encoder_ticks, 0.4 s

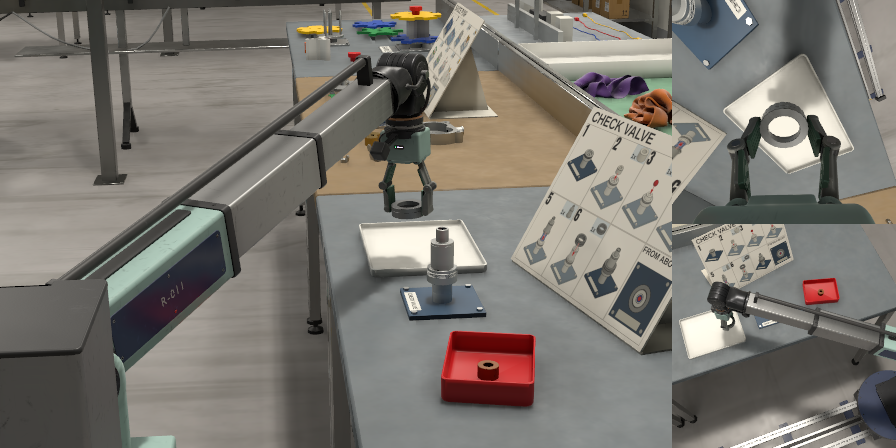R joints 32 100 225 225 -2 -99 -1, 811 -480 112, 0 -4 -100, 51 86 -4, 57. Torso joints 590. Base. Camera -1019 -263 673, 95 -5 -31, -6 -100 -2
2409,3187,225,225,2023,922,2036,57,590,0,0,2048

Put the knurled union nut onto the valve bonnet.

2462,3235,187,187,2005,891,1758,47,590,0,0,2048
